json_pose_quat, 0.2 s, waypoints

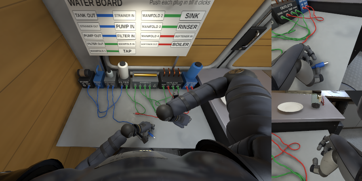R 298 -300 152, 42 -28 -86, -56 -83 0, 14, tips 18 27 107, 18 68 108, 6 43 74, -10 40 66, -21 39 60. L 233 -126 15, -35 -35 -87, -71 70 1, 14, tips 17 -27 106, 17 -67 108, 7 -43 75, -10 -40 66, -22 -39 59. Base. Head -6 54. Camera 122 -8 703, 58 -6 -81, -11 -99 0
{"right": {"position": [0.298, -0.300, 0.152], "rotation": [0.075, 0.923, -0.284, 0.249], "gripper": 0.014, "thumb": [0.018, 0.027, 0.107], "index": [0.018, 0.068, 0.108], "middle": [0.006, 0.043, 0.074], "ring": [-0.010, 0.040, 0.066], "little": [-0.021, 0.039, 0.060]}, "left": {"position": [0.233, -0.126, 0.015], "rotation": [0.239, 0.372, -0.892, 0.096], "gripper": 0.014, "thumb": [0.017, -0.027, 0.106], "index": [0.017, -0.067, 0.108], "middle": [0.007, -0.043, 0.075], "ring": [-0.010, -0.040, 0.066], "little": [-0.022, -0.039, 0.059]}, "base": [0.000, 0.000, 0.000], "head": [-0.106, 0.948]}

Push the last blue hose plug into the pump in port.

{"right": {"thumb": [0.018, 0.026, 0.107], "middle": [0.006, 0.044, 0.074], "little": [-0.021, 0.039, 0.059]}, "left": {"position": [0.232, -0.126, 0.000], "rotation": [0.239, 0.373, -0.891, 0.097], "index": [0.017, -0.066, 0.108], "little": [-0.021, -0.039, 0.059]}, "head": [-0.108, 0.948]}
